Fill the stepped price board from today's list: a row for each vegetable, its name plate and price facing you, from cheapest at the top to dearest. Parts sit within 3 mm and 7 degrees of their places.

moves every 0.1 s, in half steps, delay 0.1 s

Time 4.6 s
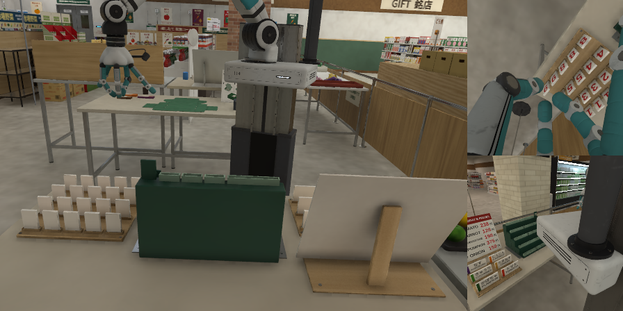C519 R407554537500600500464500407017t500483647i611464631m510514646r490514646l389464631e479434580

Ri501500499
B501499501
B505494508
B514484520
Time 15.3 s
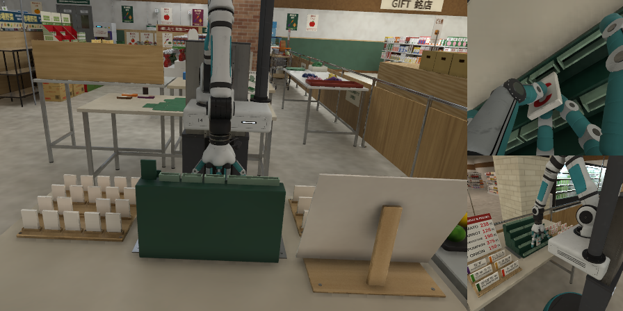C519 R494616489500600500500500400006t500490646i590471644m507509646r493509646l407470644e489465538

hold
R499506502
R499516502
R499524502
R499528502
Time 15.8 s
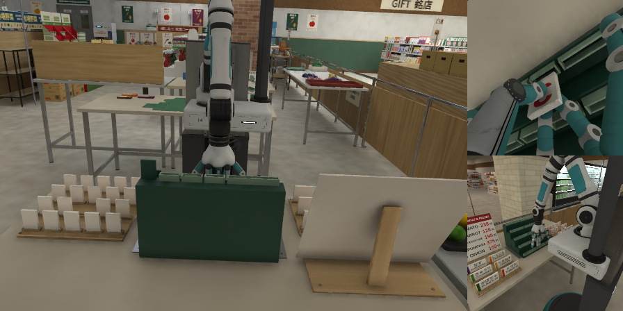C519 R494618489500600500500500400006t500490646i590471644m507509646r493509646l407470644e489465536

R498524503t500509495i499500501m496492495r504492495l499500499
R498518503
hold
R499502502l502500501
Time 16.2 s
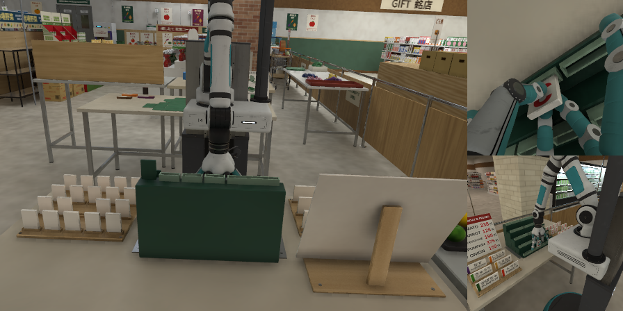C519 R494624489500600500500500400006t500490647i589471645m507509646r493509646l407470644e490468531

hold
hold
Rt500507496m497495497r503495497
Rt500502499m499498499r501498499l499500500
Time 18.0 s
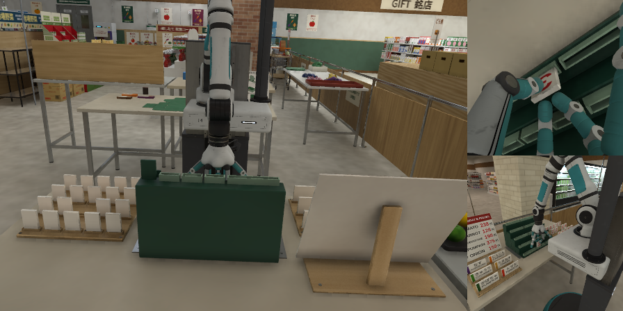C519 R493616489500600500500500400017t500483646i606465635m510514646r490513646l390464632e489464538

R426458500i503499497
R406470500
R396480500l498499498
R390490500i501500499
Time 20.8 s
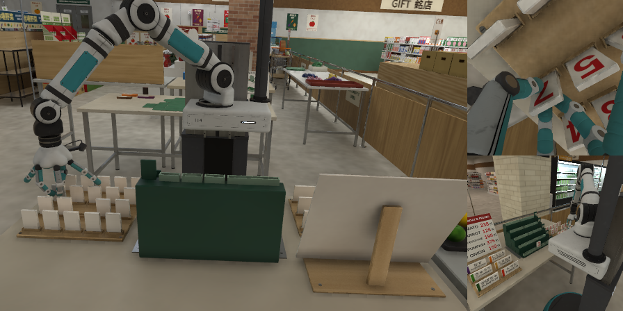C519 R369624490501600500500500400017t500483646i613464629m510514646r490514646l387463629e428492535

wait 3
R503498502
R506496502
hold
hold
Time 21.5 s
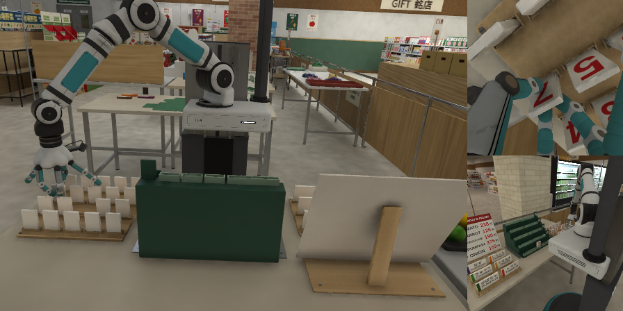C519 R370624490500600500500500400017t500483646i613464629m510514646r490514646l388464630e428491535

hold
Rt500503500m499498500r501498500
Rt500505500m498497500r502497500
hold
Rt500505500m498496500r503496500
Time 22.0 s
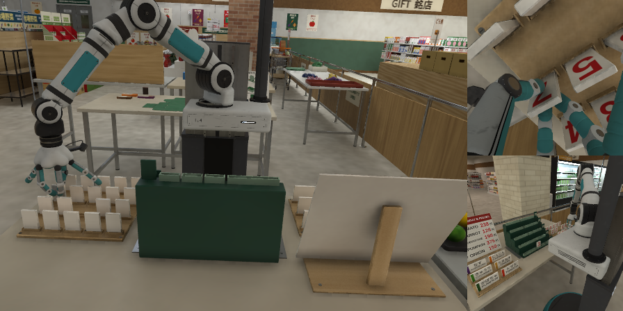C519 R370624490500600500500500400013t500486647i613464629m509512646r491512646l388464630e428491535

Rt500505500m498496500
Rt500503500m497496500r503496500
Rt500502499m499499499r501499499
Rt500506496i497501502m497496497r503496497l501500500
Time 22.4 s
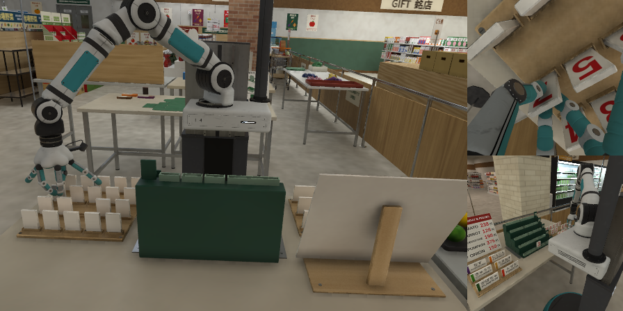C519 R370624490500600500500500400008t500489648i613464629m507510647r493510647l388464630e428491535

Rt500510494i495502505m495494495r505494495l504501503
Rt500510494i494502505m495493495r505493495l507502506
R502486501t500510494i494502505m495493495r505492495l506502505
R502466501i494502505l504501503
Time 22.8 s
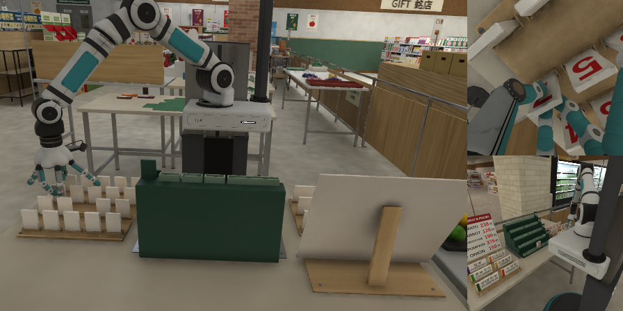C519 R370624490500600500500500400006t500490646i608465633m507509646r493509646l396466637e428491535

R504440501i494502505l503501502
R509418502i494502504
R522408502i494502504
R538410500i493502504l499500499
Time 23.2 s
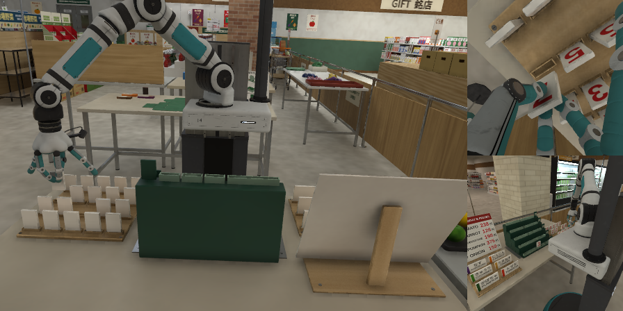C519 R371610490500600500500500400006t500490646i601468639m507509646r493509646l402468641e432485538

R558422497i493502504
R576440497
R591458498i494502503
R602474496
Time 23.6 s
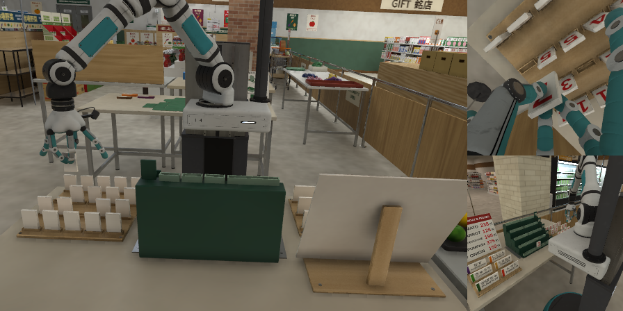C519 R384595489500600500500500400006t500490646i594470643m507509646r493509646l405469643e444473543

R608488496
R608498496i498501501
R606502497
R608506498
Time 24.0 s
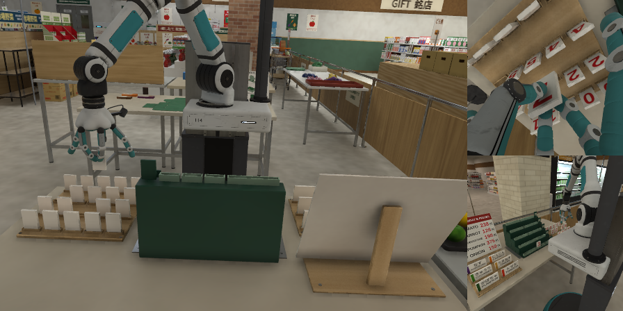C519 R407594488500600500500500400006t500490646i590471644m507509646r493509646l405469643e456466547

R610508500
R608510501
R606514502
R606516502
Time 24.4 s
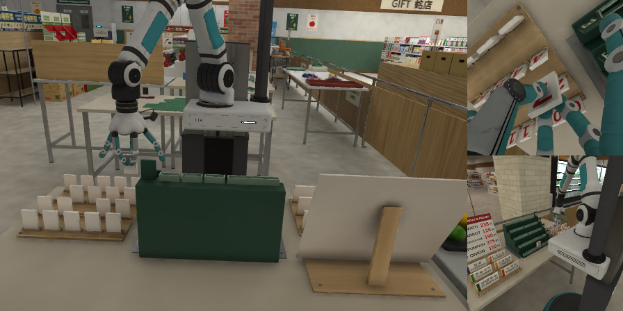C519 R431596487499600500500500400006t500490646i590471645m507509646r493509646l405469643e466461549

R607518503
R606520504
R603524505
R603526505
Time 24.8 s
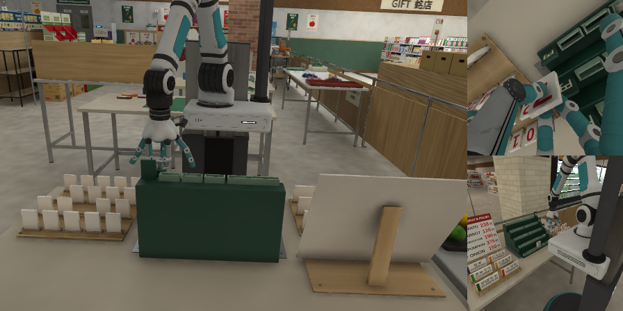C519 R454600488499600500500500400006t500490646i590471645m507509646r493509646l405469643e474460550

R599528504
R590532505
R575538505
R553540504
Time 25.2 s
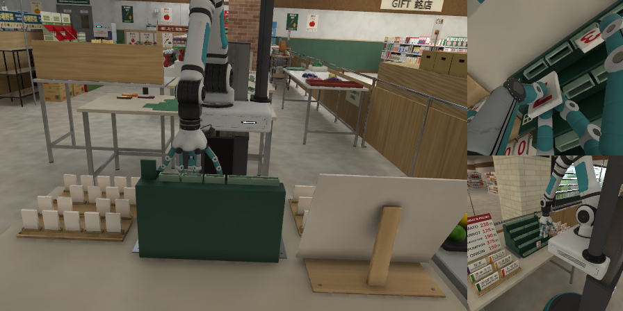C519 R474607489499600500500500400006t500490646i590471645m507509646r493509646l405469643e481460547

R532538502
R514534501
R502524501
hold
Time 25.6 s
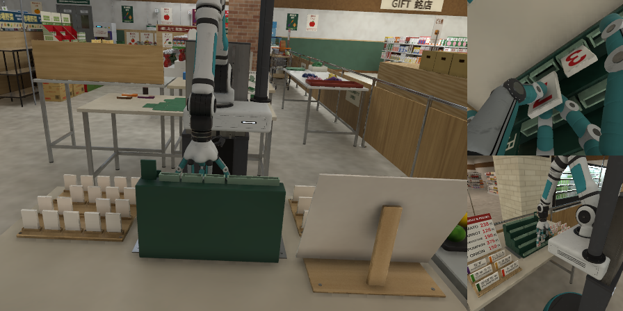C519 R481615489500600500500500400006t500490646i590471645m507509646r493509646l405469643e483464539

hold
R499498502
hold
hold
hold
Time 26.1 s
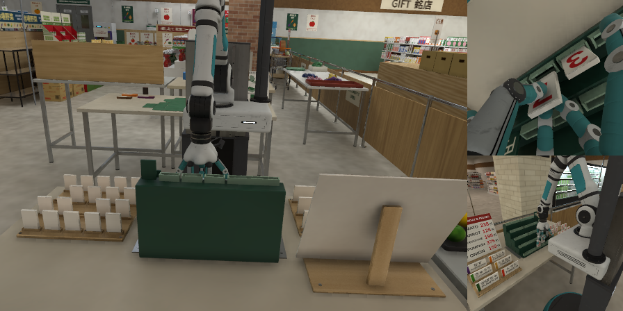C519 R480616489500600500500500400006t500490646i590471645m507509646r493509646l405469643e483464538

R496498502
hold
hold
hold
R499508502
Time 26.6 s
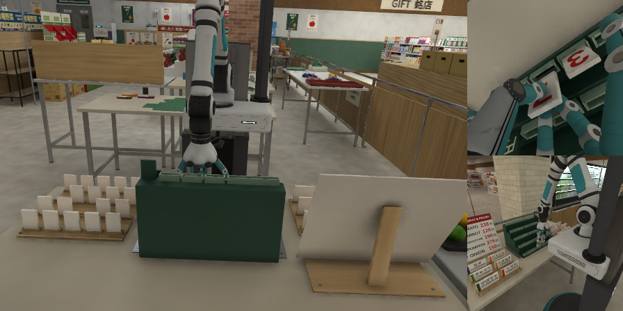C519 R480616489500600500500500400006t500490646i590471645m507509646r493509646l405469643e483464538

R498516503
R498524503
R499528502
R499524502
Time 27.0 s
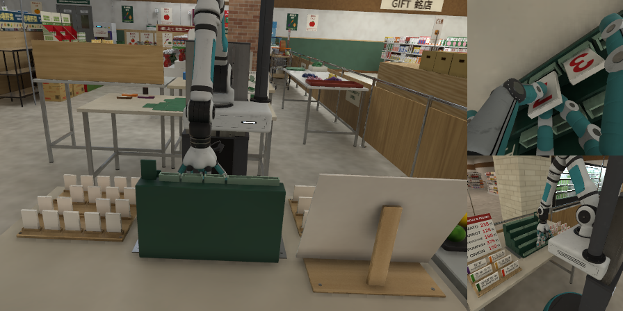C519 R480620489500600500500500400006t500490646i590471645m507509646r493509646l405469643e483466535

R499518502
R499510502
hold
hold
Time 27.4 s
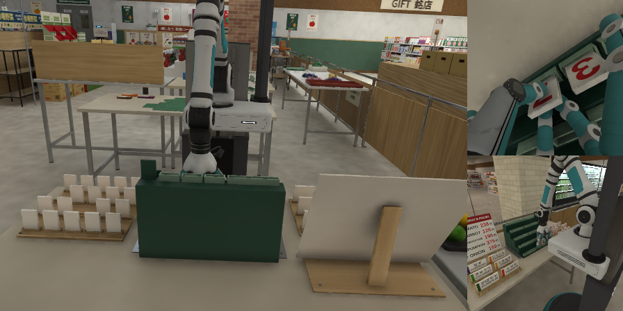C519 R480624489500600500500500400006t500490646i590471645m507509646r493509646l405469643e482468531

Rt500507496m496494496r504494496l496499497
Rt500502499m499498499r501498499l499500499
Rt500499500m500501500r500501500l499500500
hold
Rt500499500m501501500r499501500
Rr499501500
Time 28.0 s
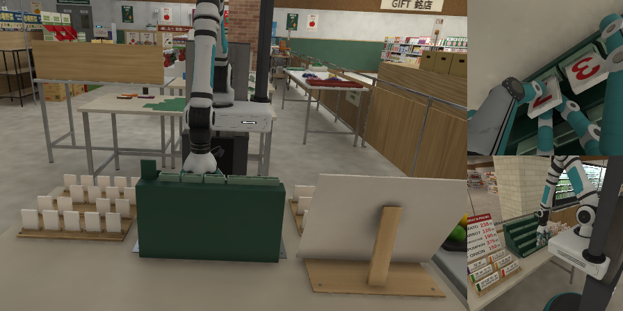C519 R480624489500600500500500400009t500488647i590471645m507511646r493511647l406470644e482468531

Rt500496500i504499498m502502500r498502500l496499498
Rt500495500m503504500r497503500l497499498
Ri505498497m502503500r498502500l497499498
Ri511496493m501501500l494498496
R499494502i515495490l488496491
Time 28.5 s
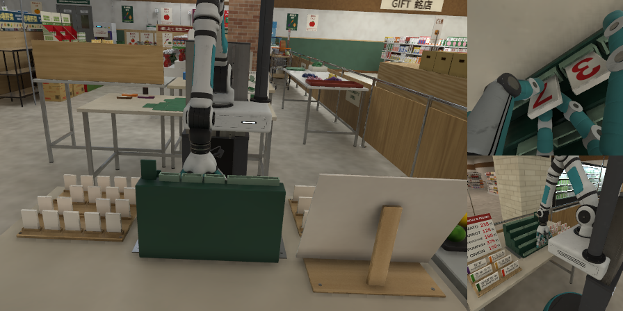C519 R480624489500600500500500400017t500484647i593470643m510513646r490513646l403469642e482469531

R499476502i514495490l490496493
R498454503i511496492
R492436504l495498496
R482430504i504499497l493498494
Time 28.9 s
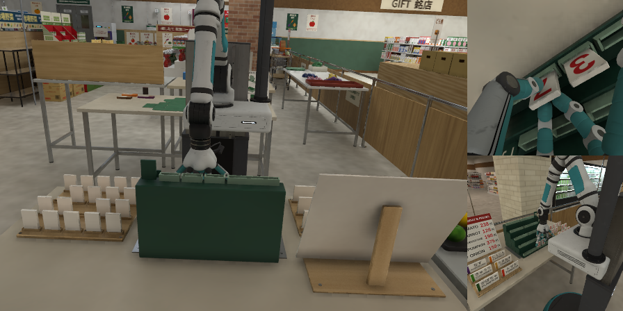C519 R480619489500600500500500400017t500483647i608465633m510513646r490513646l394466635e483466536

R465438503
R446450501i501500499m500501500
R424466499
R409482500
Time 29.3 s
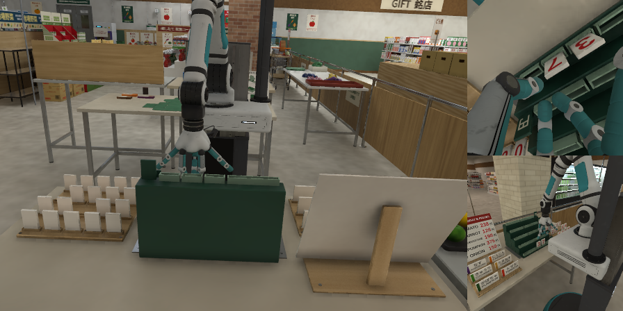C519 R473606489500600500500500400017t500483647i612464630m510513646r490513646l388464630e481460547

R398494501
R395502501i502499498
R394508503
R394510503
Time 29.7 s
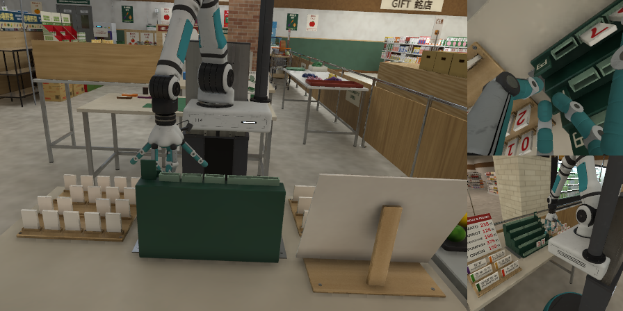C519 R452604489501600500500500400018t500483647i611464631m510514646r490513646l388464630e473461547

R394510503
R394510503
R395510504
R395512504
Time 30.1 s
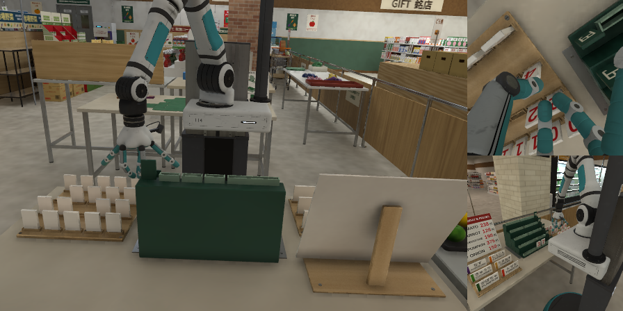C519 R429606489501600500500500400018t500483647i613463629m510514646r490513646l388464630e463465544

R399516505
R405520504
R421528504
R441536504
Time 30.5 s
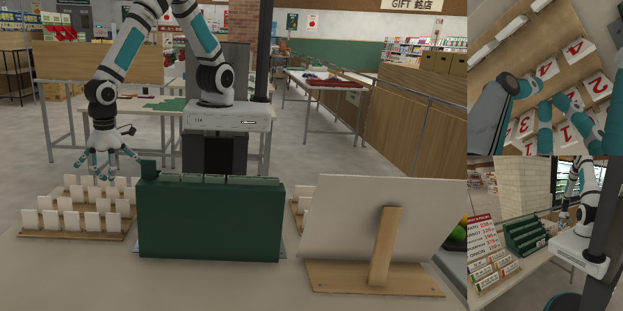C519 R408610490501600500500500400018t500483647i613463629m510514646r490513646l388464630e451471540

R465544503
R486546502
R499544502
R500536500
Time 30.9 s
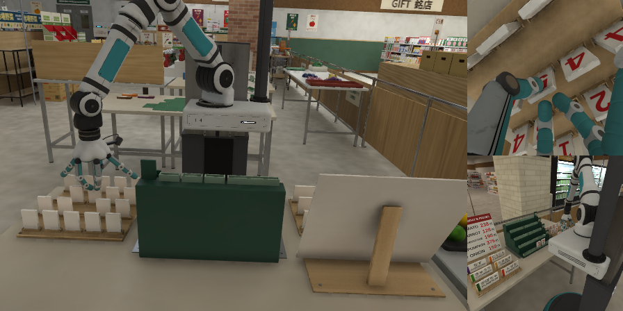C519 R399619490501600500500500400018t500483647i613463629m510514646r490513646l388464630e443478536

R500520503
hold
hold
hold
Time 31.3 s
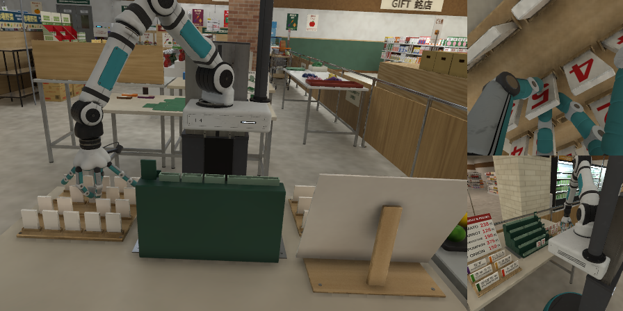C519 R399624490500600500500500400018t500483647i613463629m510514646r490513646l388464630e441480534

hold
hold
R502498501
R504498501
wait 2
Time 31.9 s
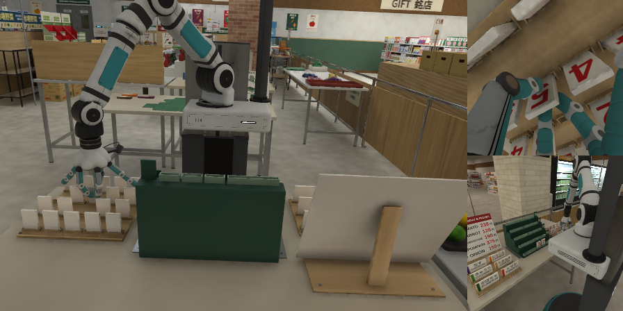C519 R399624490500600500500500400018t500483647i613463629m510514646r490513646l388464630e441480534

hold
Rt500504500m499497500r502497500
Rt500506500m498496500r503496500
hold
Rt500506500m497496500r503496500
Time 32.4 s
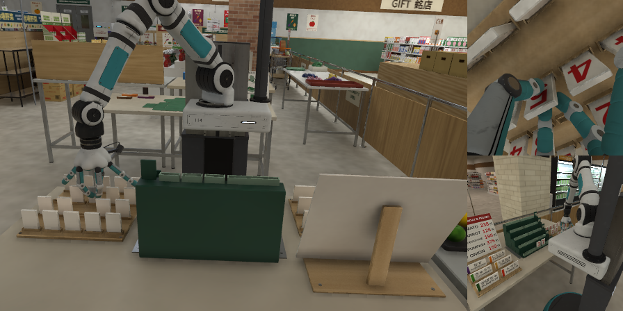C519 R399624490500600500500500400013t500486647i613463629m509512647r491512647l388464630e442480534

Rt500506500m497496500r503496500
Rt500501499m497496500r500500499
Rt500504497i499500501m498497498r503496497
Rt500508494i497501503m496495495r505494495l503501502
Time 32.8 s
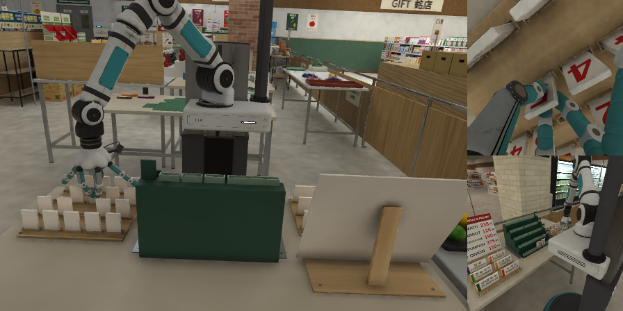C519 R399624490500600500500500400008t500489648i613463629m508510648r493510648l388464630e442480534

Rt500512493i493502506m495494494r506492494l506502505
Ri492503507l506502505
R500486503i493502506r505492495l506502505
R500466503i494502505l506502505
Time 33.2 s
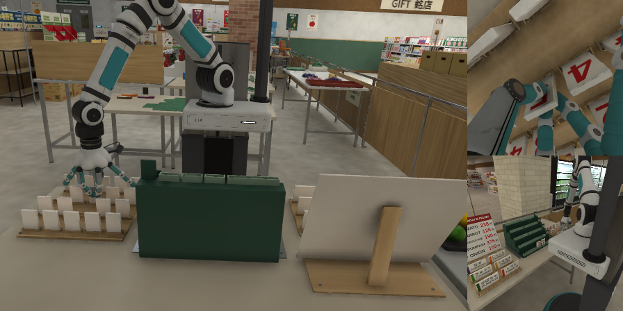C519 R399624490500600500500500400006t500490647i607465634m507510646r494509646l392465633e442480534

R503444502i494502505m495493496l506502505
R507422501l506502504
R518412499l506502504
R534414499
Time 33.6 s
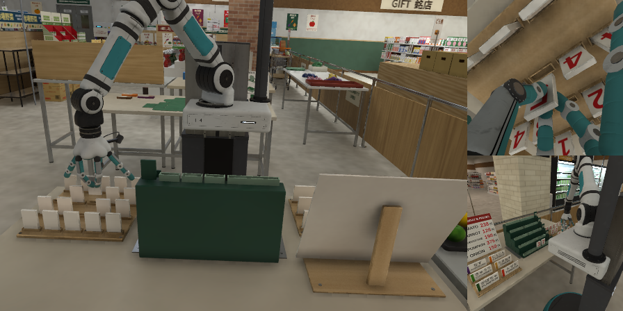C519 R399613490500600500500500400006t500490646i601467639m507510646r494509646l399467639e446474539

R552426495m495493495l505501503
R568438495
R583454494
R595470493
